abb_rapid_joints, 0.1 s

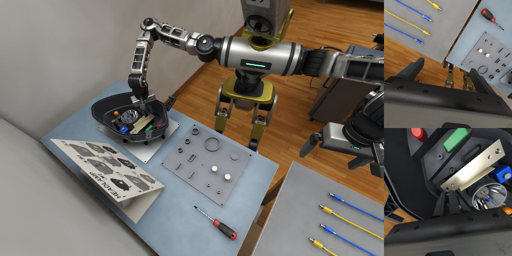R joints 61 105 -78 116 -90 73 -33, 271 -477 115, -1 0 -100, 70 -71 -1, 8. L joints 124 44 -103 86 -66 103 -138, 459 240 366, 0 0 -100, 0 -100 0, 110. Torso joints 392. Base. Camera 763 -15 836, -52 -23 -82, -32 94 -7
T_ROB_R: MoveAbsJ [61.5,105.3,-78.3,116.3,-90.3,73.1,-32.9], vmax, fine, tool0;
T_ROB_R: g_MoveTo 7.9;
T_ROB_L: MoveAbsJ [124.4,43.9,-103.0,86.4,-66.2,102.7,-137.6], vmax, fine, tool0;
T_ROB_L: g_MoveTo 110.0;
Set_torso [392.4];
Set_base [0.0,0.0,0.0];

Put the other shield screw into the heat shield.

T_ROB_R: MoveAbsJ [61.0,105.0,-78.8,116.1,-90.7,72.1,-33.2], vmax, fine, tool0;
T_ROB_R: g_MoveTo 0.0;
